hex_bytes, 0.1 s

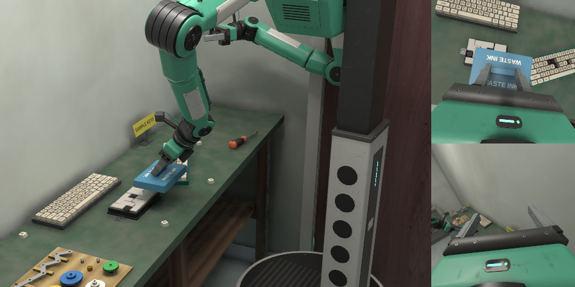R -60 423 1942, -90 2 -44, -44 4 90, 110. L -169 690 1414, -56 79 24, 39 -1 92, 53. Camera 801, -1 40 92, 100 1 0

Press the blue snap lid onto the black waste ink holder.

8008008008008008000007D57378167FE7FB8139A5
